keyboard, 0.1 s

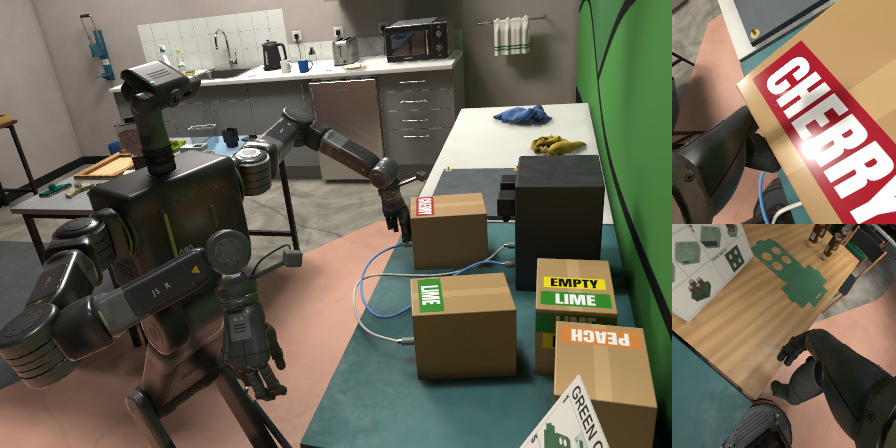R -173 602 752, 21 94 27, -8 30 -95, 32, tips 15 23 124, 24 71 125, 7 70 125, -10 40 66, -21 39 59. L 110 792 1565, 6 89 -45, -20 -43 -88, 4, tips 16 -40 123, 23 -59 124, 6 -59 125, -10 -41 62, -21 -39 57. Base. Camera 857, -5 42 91, 99 13 0

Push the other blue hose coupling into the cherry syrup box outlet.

R> x1 L> w1 x3
